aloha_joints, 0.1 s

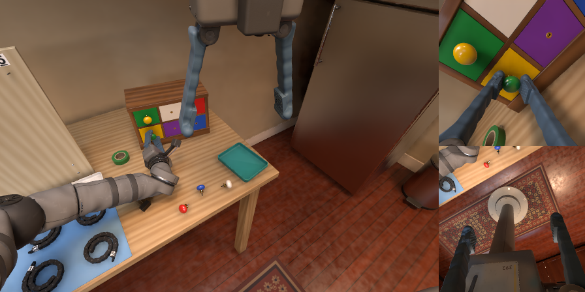R joints 127 33 -81 114 -94 127 -139, 327 -94 1255, 0 0 -100, 5 -100 0, 124. L joints 64 16 -103 73 4 -84 -101, 762 98 870, 98 14 -12, -4 -51 -86, 25. Camera 100 -18 1430, 70 -16 -70, -22 -98 0
[1.125, 0.288, -1.801, 1.278, 0.064, -1.469, -1.769, 0.20, 2.222, 0.576, -1.411, 1.995, -1.634, 2.218, -2.434, 1.00]

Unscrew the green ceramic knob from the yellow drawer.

[1.032, 0.297, -1.639, 1.275, -0.039, -1.427, -1.311, 0.12, 2.222, 0.576, -1.411, 1.995, -1.633, 2.219, -2.434, 1.00]
